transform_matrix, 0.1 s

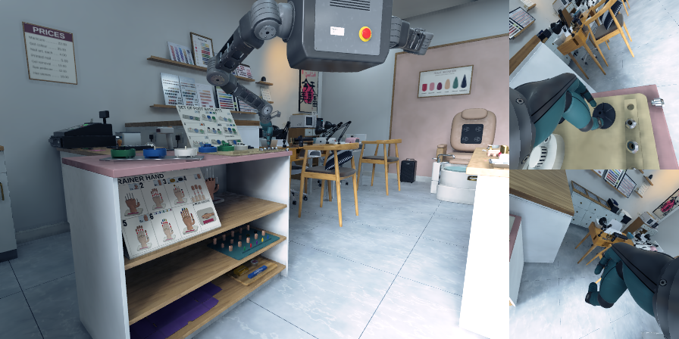R 544 -333 1260, 1 0 -100, 100 -1 1, 11, tips 17 29 107, 17 65 108, 7 44 74, -10 40 66. L 582 62 848, 0 1 -100, -90 43 0, 16, tips 15 -25 125, 16 -68 125, 6 -43 74, -10 -40 66. Base. Camera -900 531 916, 96 -25 -15, -25 -97 0
right matrix: 0.008 1.000 0.006 0.544 1.000 -0.008 0.000 -0.333 0.000 0.006 -1.000 1.260; gripper: 0.011; thumb: 0.017 0.029 0.107; index: 0.017 0.065 0.108; middle: 0.007 0.044 0.074; ring: -0.010 0.040 0.066
left matrix: -0.431 -0.902 0.003 0.582 -0.902 0.431 0.011 0.062 -0.011 0.002 -1.000 0.848; gripper: 0.016; thumb: 0.015 -0.025 0.125; index: 0.016 -0.068 0.125; middle: 0.006 -0.043 0.074; ring: -0.010 -0.040 0.066
base: 0.000 0.000 0.000

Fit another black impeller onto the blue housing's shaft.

right thumb: 0.017 0.028 0.107; index: 0.018 0.065 0.108; middle: 0.007 0.044 0.073; ring: -0.010 0.040 0.065
left matrix: -0.432 -0.902 0.003 0.583 -0.902 0.432 0.011 0.061 -0.011 0.002 -1.000 0.845; thumb: 0.015 -0.025 0.124; index: 0.015 -0.069 0.125
